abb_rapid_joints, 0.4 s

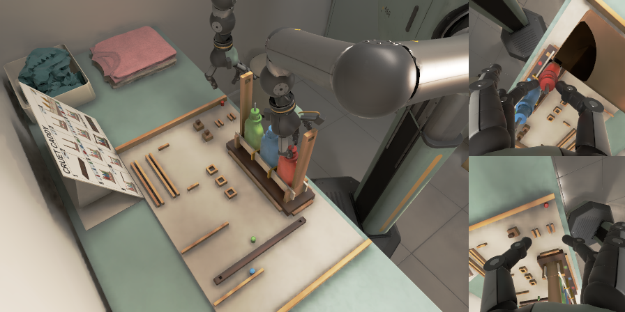R joints 97 32 -118 94 -65 4 -45, 551 -196 155, 1 1 -100, -96 -28 -1, 51, tips 0 -35 145, 23 100 132, 0 34 147, -23 102 129. L joints 112 31 -122 120 -68 20 56, 384 162 232, -25 5 -97, 46 88 -7, 27, tips 0 24 144, 23 -78 145, 0 -21 146, -23 -79 145. Torso joints 842. Base. Camera 569 719 949, -3 -60 -80, -100 7 -1
T_ROB_R: MoveAbsJ [97.4,32.1,-118.4,93.5,-64.5,4.4,-45.1], vmax, fine, tool0;
T_ROB_R: g_MoveTo 50.7;
T_ROB_R: Set_thumb [0.0,-34.9,145.0];
T_ROB_R: Set_index [23.0,99.9,131.6];
T_ROB_R: Set_middle [0.0,33.5,146.7];
T_ROB_R: Set_ring [-23.0,102.4,128.9];
T_ROB_L: MoveAbsJ [111.5,30.7,-121.7,120.0,-67.9,20.4,56.4], vmax, fine, tool0;
T_ROB_L: g_MoveTo 26.7;
T_ROB_L: Set_thumb [0.0,23.6,144.4];
T_ROB_L: Set_index [23.0,-78.3,145.0];
T_ROB_L: Set_middle [0.0,-20.8,146.3];
T_ROB_L: Set_ring [-23.0,-79.1,144.9];
Set_torso [842.3];
Set_base [0.0,0.0,0.0];

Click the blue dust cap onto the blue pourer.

T_ROB_R: MoveAbsJ [97.2,32.0,-118.5,93.4,-64.4,4.3,-45.1], vmax, fine, tool0;
T_ROB_R: g_MoveTo 51.4;
T_ROB_R: Set_thumb [0.0,-35.3,145.0];
T_ROB_R: Set_index [23.0,103.1,128.5];
T_ROB_R: Set_middle [0.0,34.1,146.7];
T_ROB_R: Set_ring [-23.0,102.5,128.8];
T_ROB_L: MoveAbsJ [117.3,32.2,-119.7,121.1,-70.7,26.6,55.8], vmax, fine, tool0;
T_ROB_L: g_MoveTo 32.0;
T_ROB_L: Set_thumb [0.0,26.1,144.4];
T_ROB_L: Set_index [23.0,-101.0,130.5];
T_ROB_L: Set_middle [0.0,-24.2,146.3];
T_ROB_L: Set_ring [-23.0,-100.3,130.9];
Set_torso [843.9];
Set_base [0.0,0.1,0.0];
